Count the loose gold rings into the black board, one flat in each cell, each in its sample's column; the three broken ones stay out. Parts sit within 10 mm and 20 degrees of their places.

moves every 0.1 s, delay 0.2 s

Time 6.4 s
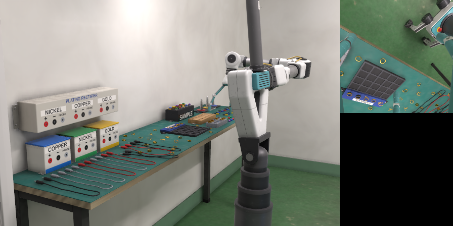C511 R578602786489598485465482408175t500404700i583548700m417548700e671540773

R476503502507489496500e471506520
R478501503507490496500
R481499503507491497500
R484498504507493497500
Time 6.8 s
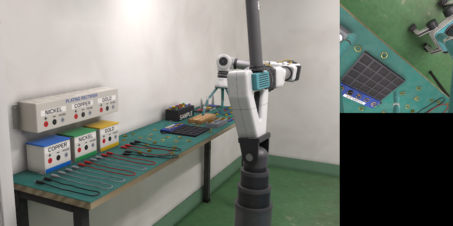C511 R570605787494599489477488403175t500404700i583548700m417548700e661544781

R487497503506494497500e484497510
R490496503505495498500
R493496502504496498500
R496498501
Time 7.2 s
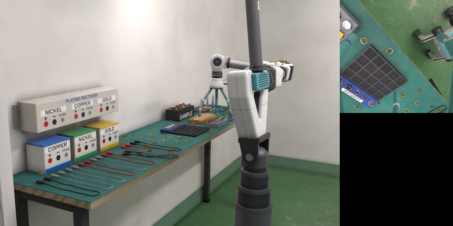C511 R564605789498600496485496401175t500404700i583548700m417548700e653544785

hold
hold
hold
hold
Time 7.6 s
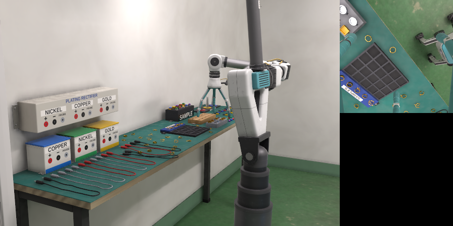C511 R562605790500600499489499401175t500404700i583548700m417548700e650544787

hold
R500497498
R500497497
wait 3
R500500498t500503500i498499500m502499500
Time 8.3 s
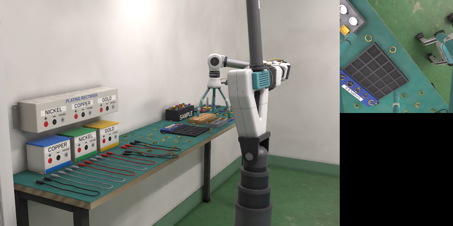C511 R562604790500600500489500401175t500404700i583548700m417548700e650543787

R499502499t500508500i493496500m507496500
R499504499501499500500t500512500i490494500m510494500
R499506499t500511500i490495500m510494500
R498509499501498501500t500511500i491495500m509495500
R498511500501498501500t500511500i491495500m510495500
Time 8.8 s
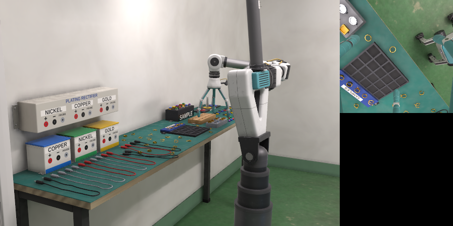C511 R562605790500600500489500401162t500412700i576544700m424544700e650544787

R498513500501498502500t500511500i491494500m509495500
R497515500501497502500t500511500i491494500m509494500
R497517500502496502500t500511500i491494500m509494500
R496519500502496502500t500511500i490495500m510494500
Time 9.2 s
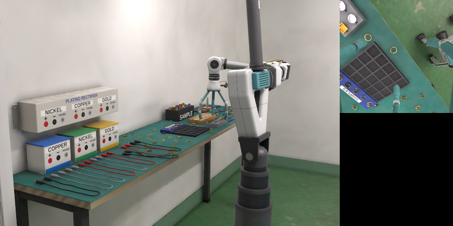C511 R561609790499600501491501400134t500427700i564537700m437537700e650544787

R496520501502496502500t500511500i490495500m510495500
R496519500502496503500t500511500i490495500m510495500
R497518501502496503500t500511500i490494500m510494500
R497517500502496502500t500512500i490494500m510494500
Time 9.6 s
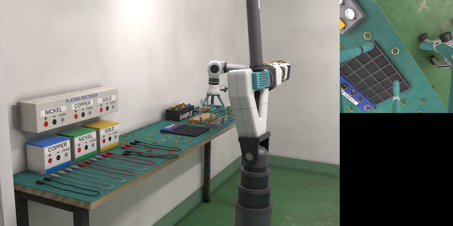C511 R560615791497600502495502400105t500442700i552530700m449529700e651545786

R498516500502496502500t500512490i490494495m510494494
R498515499t500512479i490494485m510494483
R500514499501498501500t500512470i490494475m510494474
R500512499501499501500t500511479i490494474m510495475
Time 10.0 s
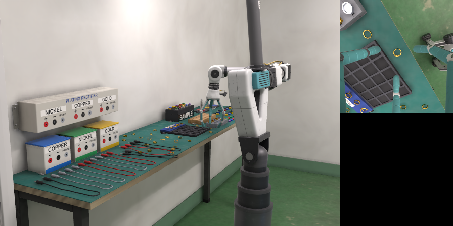C511 R559621792494600504500504400074t500458697i538522699m462522698e652545786

R500510499t500511489i491495483m509495485
R500509499t500509498i492495493m509495494
R500508498t500504498i496498497m504497497
R500507498t500510495i488493494m512493494
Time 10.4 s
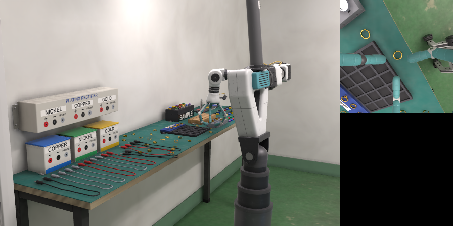C511 R558625792493600505501505400041t500474668i524514669m476514669e652546786

R500505498t500501500i499500500m501500500
R500503499t500506498i493496498m507496498
Rt500496503i504502503m496502503
R500500499
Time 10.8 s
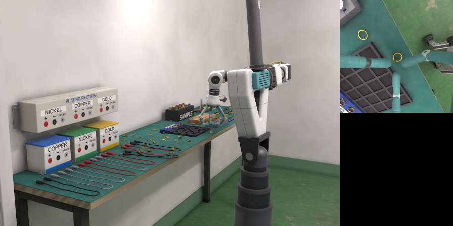C511 R558628792493600505501505400019t500484664i514508664m487508664e652546786

hold
Ri501501501m498501501
hold
hold
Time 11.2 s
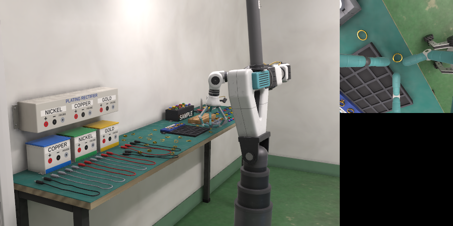C511 R558629792493600505501505400026t500480667i517510667m483509667e652546786

R501500499
R501503498
R501505498
R501506498499500501500
R500506499
R501506499
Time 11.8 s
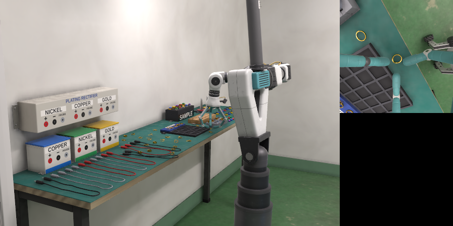C511 R559630792493600505501505400028t500480667i518510667m482510667e652546786

R501506499
R500507499
R500507499
R500507499
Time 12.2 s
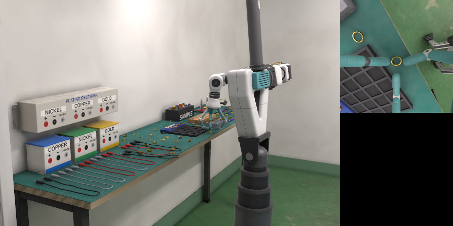C511 R559633792492600504501504400028t500480667i518510667m482510667e652547786

R500506498
R500506498
R500506498
R500506499
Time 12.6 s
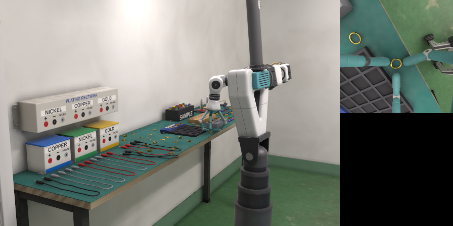C511 R559635792492600504501504400028t500480667i518510667m482510667e652547786

R500505499
hold
hold
R500498499
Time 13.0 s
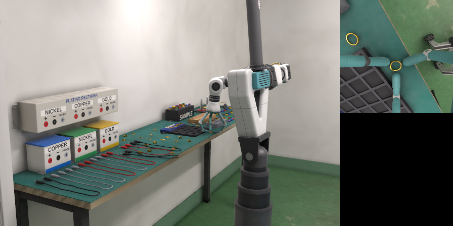C511 R559637792492600504501504400027t500480667i517510666m482510667e652547786

Ri501500502
hold
Ri501500502
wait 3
R500500499500499500500t500502500i498499501m502499500
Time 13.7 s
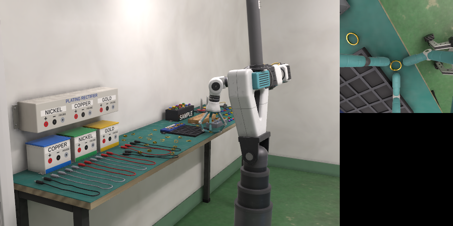C511 R559637792492600504501504400028t500480667i517510667m482510667e652547786

Rt500505500i496497500m504498500
Ri496497500
Rt500505500i496497500m504498500
Rt500501500i499500500m501500500
Rt500502498i497498498m503498498
hold
Rt500503498i496498498m504498498
